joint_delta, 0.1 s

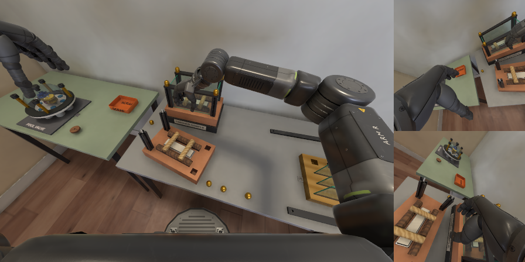R joints 89 21 -85 89 80 -56 14, 506 49 266, 1 3 -100, 55 83 3, 55, tips 15 12 124, 21 82 126, 4 82 125, -12 82 122, -28 84 109. L joints 87 72 -38 116 85 -106 37, 372 358 473, 0 0 -100, -100 0 0, 96, tips 15 12 123, 21 -106 124, 4 -106 125, -13 -107 122, -28 -104 102. Torso joints 364. Base. Head 0 51. Camera 70 2 649, 62 0 -79, 0 -100 0

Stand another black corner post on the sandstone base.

R507613495607500497530500t500500500i500500500m500500500r500500500l500500500 L503499501497500497498500 T498 B500500500 E501500
